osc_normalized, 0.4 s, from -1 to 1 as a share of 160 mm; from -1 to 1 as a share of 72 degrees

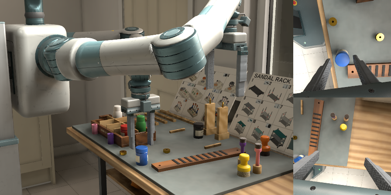R 464 -499 311, 0 0 -100, -4 -100 0, 128. L 329 -235 89, 0 0 -100, 100 0 0, 62. Base. Camera -322 -1367 541, 50 84 -22, 86 -52 -1

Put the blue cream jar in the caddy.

[0.000, 0.000, 0.000, 0.000, 0.000, 0.000, -1.00, 0.002, -0.001, -0.065, 0.000, 0.000, 0.000, 0.03, 0.000, 0.000, 0.000]
